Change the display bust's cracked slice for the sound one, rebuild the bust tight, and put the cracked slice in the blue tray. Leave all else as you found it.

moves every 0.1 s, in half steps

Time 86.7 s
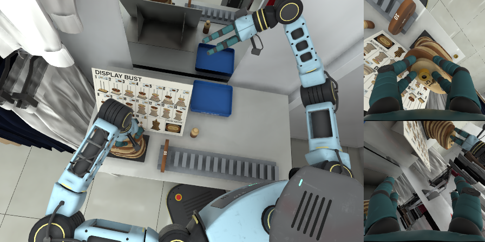C569 R542631368423564496458444429111t519434631i519566631m481566631r481434631e631641329 L471682301500600501413500451031t518523631i519476631m481476631r481524631e444639230

L480498491499648502500e499498490
L480498496499648502500e499494493
L479500500499648502500
L478500506499648502500
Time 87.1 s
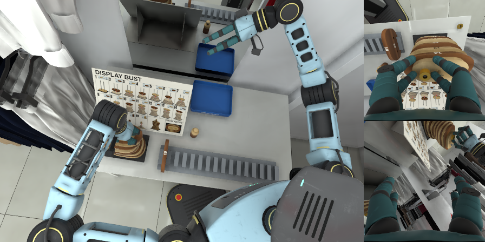C569 R542631368423564496458444428111t519434631i519566631m481566631r481434631e631641329 L467682300500600501405500531031t518523631i519476631m481476631r481522630e444638228

L481500510499642502500
L486500508500604500500r500502501
hold
L500498500502524501500
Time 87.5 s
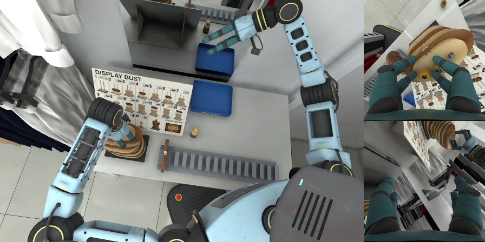C569 R541631368423564496458444429111t519434631i519566631m481566631r481434631e631641329 L465682302500600500435500576031t518523631i519476631m481476631r481524631e444639228

hold
Lr500499500
hold
Lt500494500i500506500m500505500r500494500
hold
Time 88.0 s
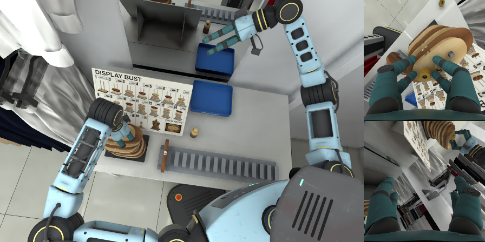C569 R541631368423564496458444429111t519434631i519566631m481566631r481434631e631641329 L465682302500600501436499577029t518522632i519477631m481477631r481523631e444639228

Lt500494500m500505500r500494500
Lt500496500i500505500m500505500r500494500
Lt500498499i500502499m500501499r500497499
Lt500494497i500508497m500508497r500490496
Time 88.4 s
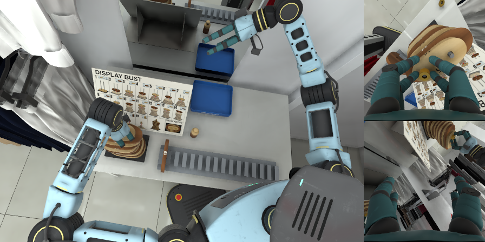C569 R541631368423564496458444429111t519434631i519566631m481566631r481434631e631641329 L465682302500600501436499577016t518515631i519484631m481481631r481519632e444639228

L506498494500474500500t500490495i500516493m500516493r500482492
L512498491500430500500t500486494i500522490m500524490r500474488
L517496489500388500500t500488494i500520489m500526487r500472486
L522496489500364500500t500492496i500513493m500525488e501496503
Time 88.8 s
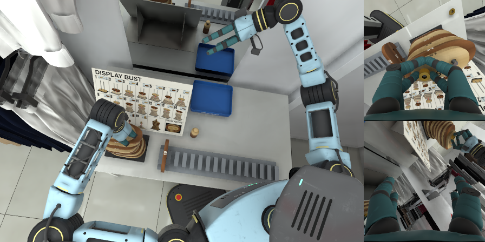C569 R541631368423564496458444429111t519434631i519566631m481566631r481434631e631641329 L466683301499600501412499547000t518507627i519496626m481483630r481517631e444639228

L525496491500354500500t500494498i500510495m500522490r500476489e501494507
L527496497501350498500t500495498i500508496m500521491r500478490e501494510
L527496501501350498500t500496499i500507497m500519492r500479491e503494515
L526496507501350498500t500508504i500489505m500502501r500498500
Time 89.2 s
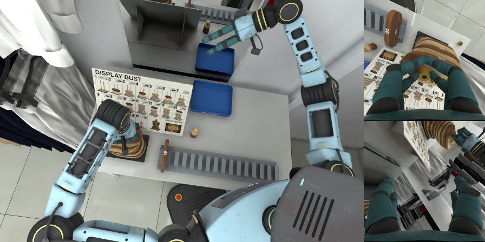C569 R541631368423564496458444429111t519434631i519566631m481566631r481434631e632640329 L470682301499600500406499467000t518507628i519495627m481483630r481517631e444638229

L524496511501350498500r500497500
L521496516501348498500m500503501
L515498518500348500500m500504500r500495500
L512500520500350500500r500494499e506494526
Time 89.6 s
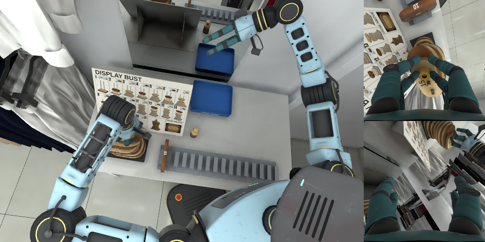C569 R541631368423564496458444429111t519434631i519566631m481566631r481434631e632640329 L473682303499600499462499408013t518515631i519485631m481482632r481518632e445638233

L506500522500350500500m500505499r500493499
L502500522503350499500m500506499r500493498
L496498520503348499500
L491500520502348501500m500507498r500492498
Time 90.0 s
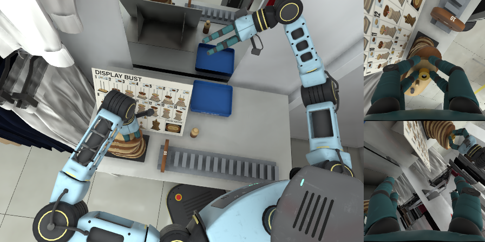C569 R542631368423564496458444429111t519434631i519566631m481566631r481434631e631640329 L473682307500600499543499410014t518515631i519485631m481482633r481518632e446637236

L488500518500350500500e504496514
L483500514500350500500m500508497r500492497e502496508
L481498510502350501500m500509497r500491497e501496503
L479500504502350501500e499500497
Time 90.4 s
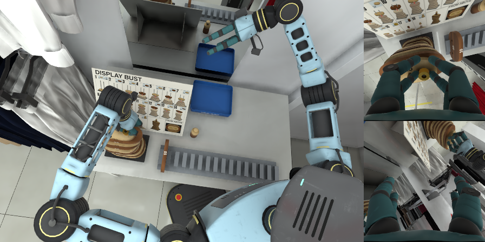C569 R542631368423564496458444429111t519434631i519566631m481566631r481434631e632640329 L470682310500600499596499471014t518515631i519485631m481482632r481517632e446637238

L478498499502348501500m500510497r500491497e498500495
L478498495502348501500m500510496r500491496e497500489
L482498492502374501500m500511496r500490496e497500489
L490500492500420500500e498500495
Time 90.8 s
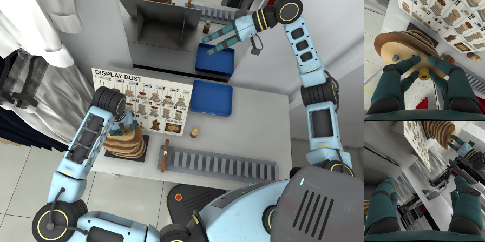C569 R541631368423564496458444429111t519434631i519566631m481566631r481434631e632640329 L466682310501600500588499547014t518515631i519485631m481482632r481517632e446637236

L497498494500462500500m500512495e500500500
Lr500489496
Lm500512495
Lm500513495r500488495
Lt500506500i500494500m500507496r500494496
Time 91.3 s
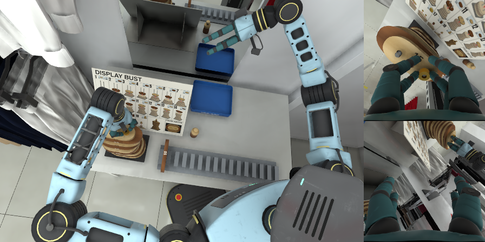C569 R541631368423564496458444429111t519434631i519566631m481566631r481434631e632640329 L466682309501600500583499555014t518515631i519485631m481483631r481517632e446637235

Lt500509500i500491500m500503496r500498496
L504498497500504500500m500502497r500499497
L504498500500514500500m500501497r500500498
L508498502500532500500m500500499r500500499
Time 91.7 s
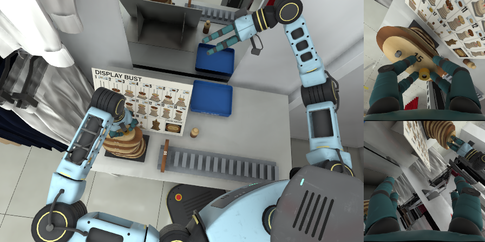C569 R541631368423564496458444428111t519434631i519566631m481566631r481434631e632640329 L466682309501600500585499553031t518524631i519477631m481482629r481519629e446637236

L514498503500572500500m500499499r500501500
L520498504500612500500m500498500r500502500
L525498500500642500500m500498501r500504502e504500514
L527498497500654500500m500498501r500504502e502498508
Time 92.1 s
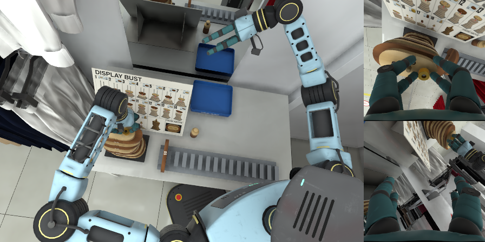C569 R541631368423564496458444429111t519434631i519566631m481566631r481434631e632640329 L468682310501600499600499505032t518524631i519476631m481479629r481520629e446637237

L525498491500658500500m500498501r500504502e501498503
L524498486500660500500m500498501r500502501e500500500
L520500481500662500500m500498501e498502495
L515500476500662500500e497504489
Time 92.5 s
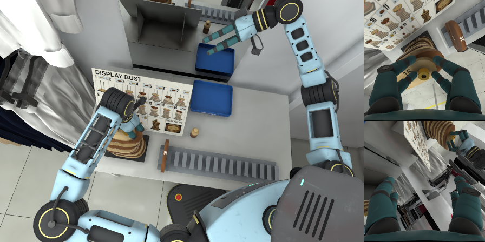C569 R542631368423564496458444429111t519434631i519566631m481566631r481434631e632640329 L472682308500600500567500426032t518524631i519476631m481477630r481524631e446637237

L512500475500662500500m500499501e496504486
L506498473500660500500e497500485
L501498473499660502500
L494498474499660502500
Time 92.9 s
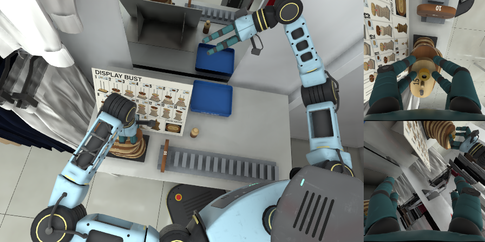C569 R542631368423564496458444429111t519434631i519566631m481566631r481434631e632640329 L473682304500600500484500401032t518524631i519476631m481476631r481524631e445637234

L489498475497662501500
L485498478497662501500
L480500482497662501500
L479500488499662502500e499498486
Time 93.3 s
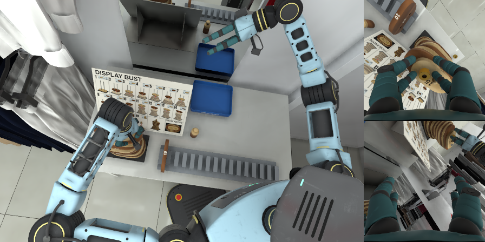C569 R542631368423564496458444429111t519434631i519566631m481566631r481434631e631640329 L471682301499600500413500451032t518524631i519476631m481476631r481524631e444639230

L476500494500660500500
L477498501500660500500
L476498505499660502500
L478500511499654502500
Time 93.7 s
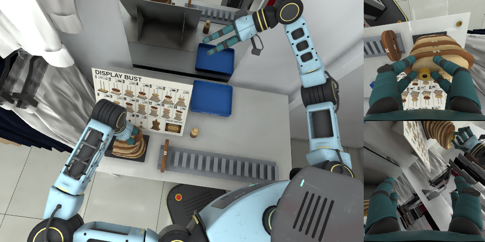C569 R542631368423564496458444428111t519434631i519566631m481566631r481434631e631641329 L467682301500600501407500537032t518524631i519476631m481476631r481523631e444638228

L486500508499612502500
L494498503500564500500
L500498500502526501500
hold
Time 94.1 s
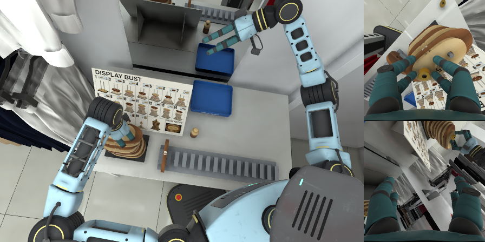C569 R541631368423564496458444429111t519434631i519566631m481566631r481434631e631641329 L465682302500600500435500576032t518524631i519476631m481476631r481524631e444639229

hold
hold
Lt500494500i500505500m500505500r500495500
hold
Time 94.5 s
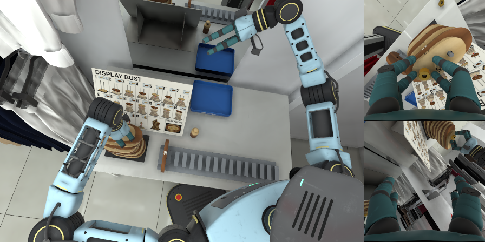C569 R541631368423564496458444429111t519434631i519566631m481566631r481434631e631641329 L465682302500600501436499577027t518521631i519478631m481478631r481522631e444639229

Lt500494500i500505500m500505500r500495500
Lt500495500i500505500m500505500r500495500
Lt500498499i500503499m500503499r500497499
Lt500493497i500511496m500512496r500488496
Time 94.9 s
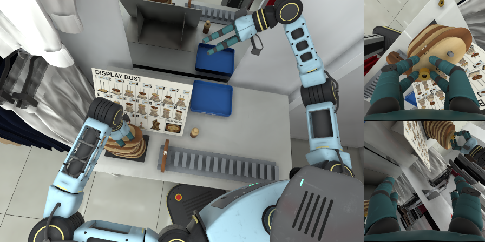C569 R541631368423564496458444429111t519434631i519566631m481566631r481434631e631641329 L465682302500600501436499577016t518516631i519483631m481481631r481519631e444639229

Lt500488494i500520491m500521490r500478490
Lt500484492i500524487m500527486r500472486
Lt500489494i500517490m500527486
Lt500493497i500511494m500526487r500474487
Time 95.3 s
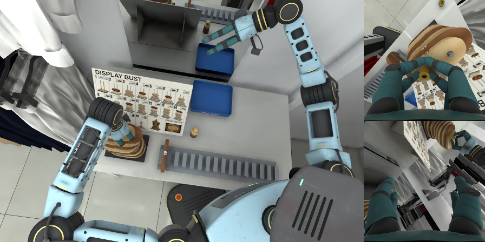C569 R541631368423564496458444429111t519434631i519566631m481566631r481434631e631641329 L465682302500600501436499577000t518507626i519496625m481483630r481517630e444639229

L506498494500474500500i500510495m500525488r500475488
L510498490500430500500e501492498
L517498486500388500500t500494497i500510495
L521498487500364500500i500509495m500524488r500476488
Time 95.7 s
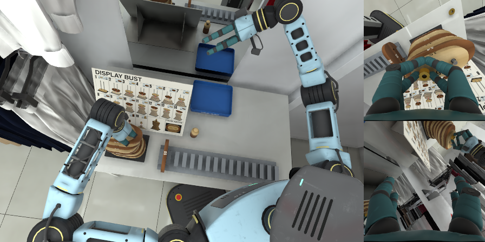C569 R541631368423564496458444429111t519434631i519566631m481566631r481434631e631641329 L466682301499600501412499547000t518507627i519496626m481483630r481517631e444638228

L525498491501354498500t500495498i500509496m500523489r500476489
L525498496501350498500i500508496r500477489
L527498501501350498500
L525498505501350498500t500495498m500522490r500478490e504494521
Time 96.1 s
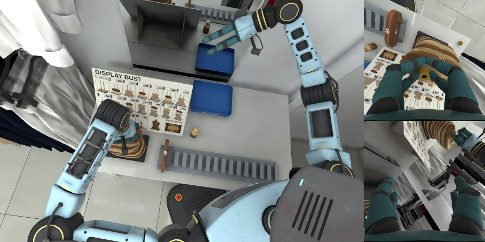C569 R541631368423564496458444429111t519434631i519566631m481566631r481434631e631641329 L470682301499600500406499467000t518507627i519496626m481483630r481517630e444639229

L524498511501350498500t500496498i500507496m500521490
L519498515501348498500i500506497m500521491r500479491
L515498518501348498500m500520491
L512498520500348500500r500480491
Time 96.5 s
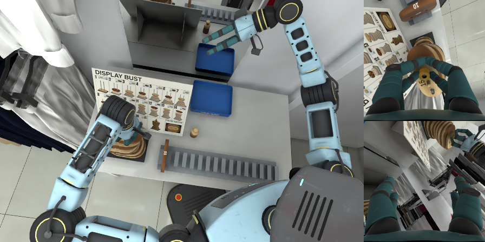C569 R541631368423564496458444429111t519434631i519566631m481566631r481434631e631641329 L473682304499600500461500408000t518507627i519496626m481483630r481517631e445638232

L506498522500350500500e506494526
L502498522500350500500r500479491e505494524
L497498521503350499500m500521491e505492519
L492498518503348499500
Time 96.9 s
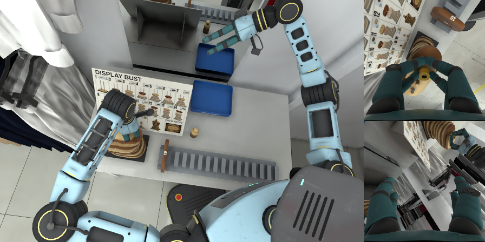C569 R541631368423564496458444429111t519434631i519566631m481566631r481434631e632640329 L473682307500600499543499410000t518507627i519496626m481483630r481517630e446637236

L489498517502348501500
L483498514502350501500
L481498510502350501500
L479498504502350501500e500496500
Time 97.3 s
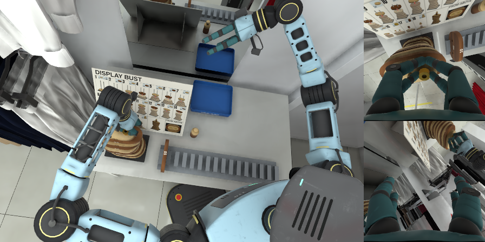C569 R541631368423564496458444429111t519434631i519566631m481566631r481434631e631641329 L470682310500600499596499471000t518507627i519496626m481483630r481517630e446637238

L478498499502350501500m500520491e498496495
L478498495500348500500e498496492
L483498493500374500500r500480491e498500492
L490498492500418500500e498500495
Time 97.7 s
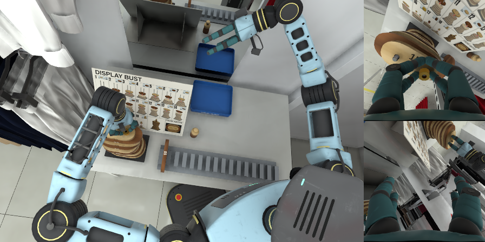C569 R541631368423564496458444429111t519434631i519566631m481566631r481434631e632640329 L466682309501600500588499547000t518507627i519496626m481483630r481517630e446637236

Le500500500
hold
hold
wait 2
L503498499502504501500t500501500i500500499m500514494r500486494
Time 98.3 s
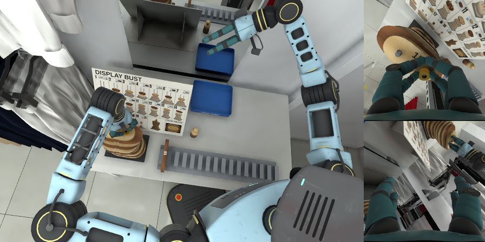C569 R541631368423564496458444429111t519434631i519566631m481566631r481434631e632640329 L466682309501600500583500556000t518507627i519496626m481483630r481517630e446637236

L504498500502514501500t500510503i500489504m500502499r500498499
L506498501500532500500t500515504i500482505m500494501r500506501
L512498502500572500500t500514504i500482505m500493501r500507501
L519500503500612500500t500508501m500493500r500507500
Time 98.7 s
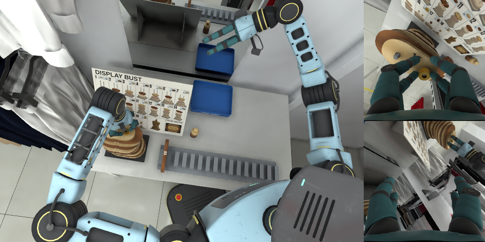C569 R542631368423564496458444428111t519434631i519566631m481566631r481434631e632640329 L467682309501600500591499542023t518521631i519482630m481479631r481521631e446637236

L525500500500642500500m500496500r500504500e504500514
L527500497500656500500t500501500i500498500m500499500r500501500e503500511
L525498491500660500500e502500505
L523498488500660500500e500502500
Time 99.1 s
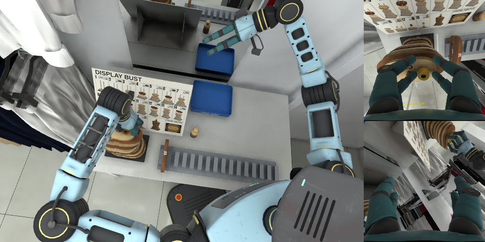C569 R542631368423564496458444429111t519434631i519566631m481566631r481434631e632640329 L471682309500600500593500462032t518524631i519476631m481477631r481524631e446637237

L520498481500660500500e498502495
L515498476500662500500e497502489
L512498475500662500500e496502486
L506500473499662502500e497500485
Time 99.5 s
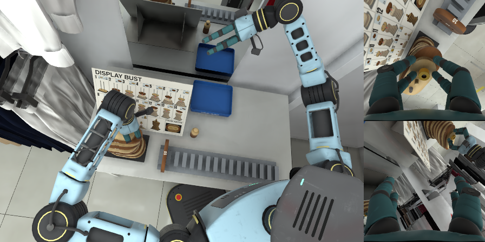C569 R541631368423564496458444429111t519434631i519566631m481566631r481434631e632640329 L473682306500600500528500404032t518524631i519476631m481476631r481524631e446637235

L501500473499660502500
L494500474497660501500
L489498475497660501500
L485498478497662501500
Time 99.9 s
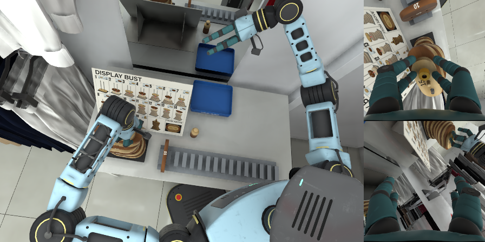C569 R542631368423564496458444429111t519434631i519566631m481566631r481434631e631641329 L472682303499600500443500418032t518524631i519476631m481476631r481524631e445638232

L480498482500662500500e497498480
L479500488500662500500
L476500494500662500500
L477500501499662502500
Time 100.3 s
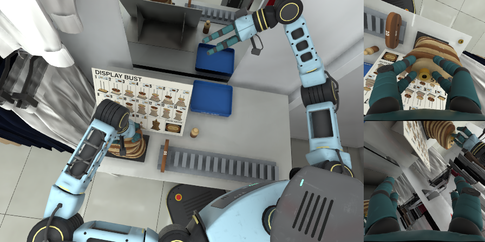C569 R541631368423564496458444428111t519434631i519566631m481566631r481434631e631640329 L469682301500600501400500494032t518524631i519476631m481476631r481524631e444638228

L476498505499660502500
L479500509499652502500
L486498508499612502500
L494500503502564501500
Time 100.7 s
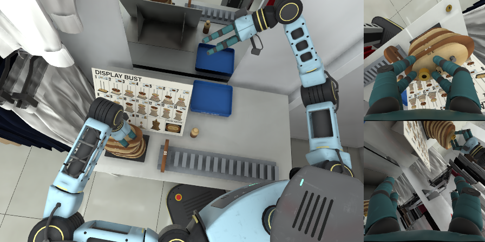C569 R541631368423564496458444429111t519434631i519566631m481566631r481434631e631641329 L465682302500600500428500569032t518524631i519476631m481476631r481523631e444639229

L500498500502526501500
hold
hold
hold
Lt500495500i500505500m500505500r500495500
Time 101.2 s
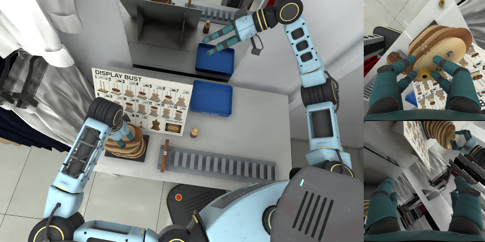C569 R542631368423564496458444429111t519434631i519566631m481566631r481434631e631641329 L465682302500600501436499577032t518524631i519476631m481476631r481524631e444639229

hold
Lt500494500i500505500m500505500r500495500
Lt500495500i500505500m500505500r500495500
Lt500499500i500501500m500501500r500498500
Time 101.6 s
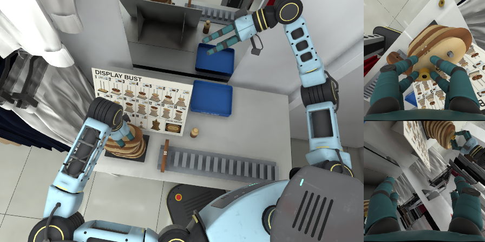C569 R541631368423564496458444429111t519434631i519566631m481566631r481434631e631641329 L465682302500600501436499577018t518517631i519482631m481481631r481519632e444639229

Lt500496498i500508497m500508497r500491497
Lt500490495i500516493m500518492r500481492
Lt500484492i500525488m500527487r500472486
Lm500527486r500472486
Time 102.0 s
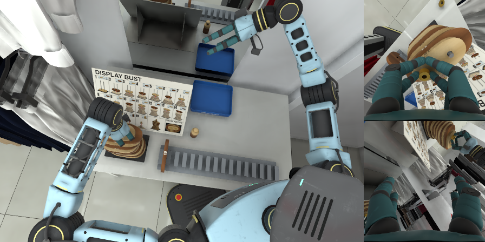C569 R541631368423564496458444429111t519434631i519566631m481566631r481434631e631641329 L465682302500600501436499577000t518508627i519496625m481483630r481517631e444639229

Li500512494m500526487
L505498496500474500500t500493497
L511496492500430500500e501492498
L517496489500388500500
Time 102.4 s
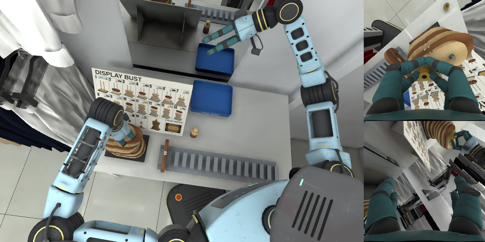C569 R541631368423564496458444429111t519434631i519566631m481566631r481434631e631641329 L466682302500600501422499563000t518508627i519496625m481483630r481517631e444639229

L522496489500364500500
L524496493500354500500i500510494r500474487
L527498497501350498500t500494497i500509495m500525488r500475488
L527498501501350498500m500524488
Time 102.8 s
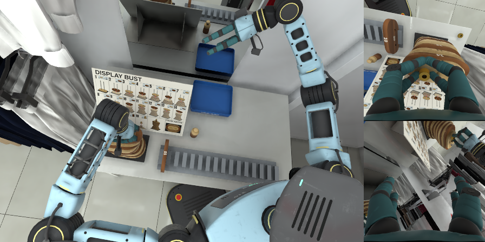C569 R541631368423564496458444429111t519434631i519566631m481566631r481434631e631641329 L469682301499600500401499487000t518508627i519496626m481483630r481517631e444639229

L526496507501348498500e504492518
L524496511501350498500
L519496515500348500500t500494498m500524489
L515496518500350500500
